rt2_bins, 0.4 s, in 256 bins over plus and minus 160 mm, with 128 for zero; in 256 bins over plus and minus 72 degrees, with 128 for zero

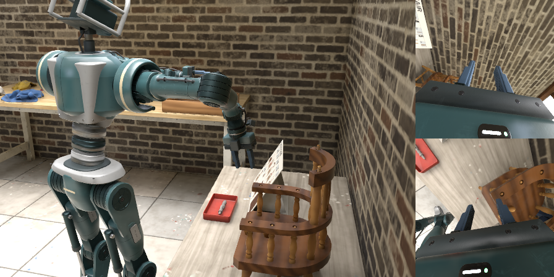R 297 -485 403, 14 -19 -97, 5 -98 20, 50. L 659 -71 627, 29 -96 0, 0 0 100, 44. Base. Camera -907 -1137 965, 78 53 -32, 56 -83 0

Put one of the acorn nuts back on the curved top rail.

0 68 87 74 145 135 76 139 128 128 128 128 128 128 153 128 128 128
